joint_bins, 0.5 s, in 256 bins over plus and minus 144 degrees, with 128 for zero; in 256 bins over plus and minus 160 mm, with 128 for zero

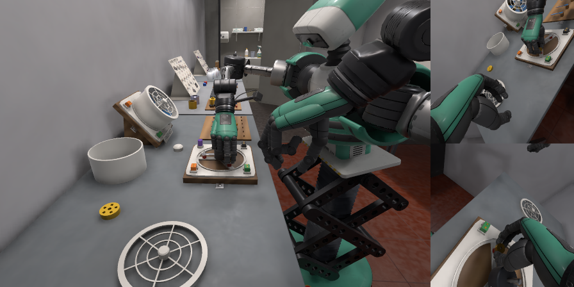R joints 110 31 -96 111 97 -48 -2, 420 79 906, -1 1 -100, 15 99 1, 13, tips 16 33 124, 23 61 125, 6 62 124, -10 40 64, -21 39 58. L joints 109 108 -67 125 116 -80 -13, 366 357 1048, 0 -1 -100, -82 58 0, 24, tips 15 -27 124, 24 -67 125, 6 -66 125, -10 -41 66, -21 -39 60. Torso joints 179. Camera 523 656 1237, -9 -90 -43, -99 11 -1

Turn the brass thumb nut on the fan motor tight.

127 123 130 137 96 108 191 0 128 129 128 128 127 128 127 126 128 128 128 124 129 129 125 128 128 128 128 128 128 128 65 128 128 128 128 128 128 128 128 128 128 128 128 128 128 128 128
